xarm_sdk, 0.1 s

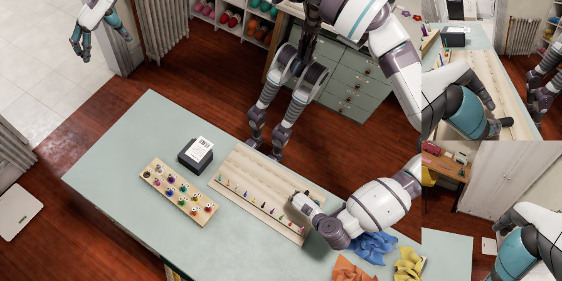R 750 -291 588, 0 0 -100, 98 -20 0, 119, tips 21 -13 152, 30 130 154, 6 130 155. L 467 434 63, -56 -10 -82, -22 98 3, 8, tips 22 -38 153, 24 -78 155, 9 -55 93. Base. Camera 1027 415 1242, -35 -33 -87, -70 72 1
right.set_servo_cartesian([749.7, -290.9, 587.6, -179.8, -0.1, 78.4])
right.set_gripper_position(850)
right.move_thumb(21.4, -13.5, 151.9)
right.move_index(29.9, 129.6, 153.6)
right.move_middle(5.8, 130.3, 154.5)
left.set_servo_cartesian([467.3, 433.6, 62.9, 178.0, -34.6, -166.4])
left.set_gripper_position(55)
left.move_thumb(21.6, -38.1, 152.7)
left.move_index(23.7, -77.7, 154.6)
left.move_middle(8.7, -54.6, 92.9)
base.move(0.0, 0.0, 0.0)

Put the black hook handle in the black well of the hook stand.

right.set_servo_cartesian([749.9, -291.5, 586.0, -179.7, -0.1, 78.4])
right.move_thumb(21.3, -13.4, 152.0)
right.move_middle(5.7, 130.2, 154.5)
left.set_servo_cartesian([466.7, 435.6, 59.4, 177.3, -34.6, -166.3])
left.set_gripper_position(58)
left.move_thumb(21.7, -37.8, 152.8)
left.move_index(23.6, -78.0, 154.6)
